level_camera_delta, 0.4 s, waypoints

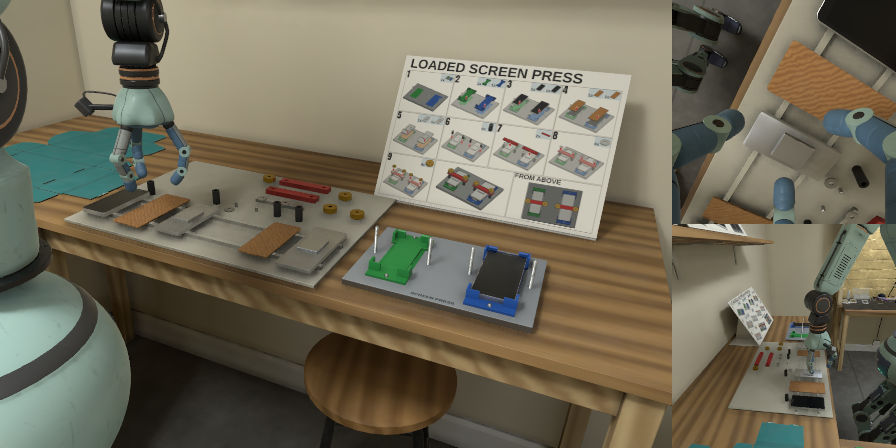R -305 324 861, -1 100 -5, 42 5 91, 67, tips 0 -41 147, 36 21 147, -36 21 147. Base. Camera 424, 1 42 91, 100 -3 0

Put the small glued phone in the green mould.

R386541544500500501501t500500500i500500500m500500500
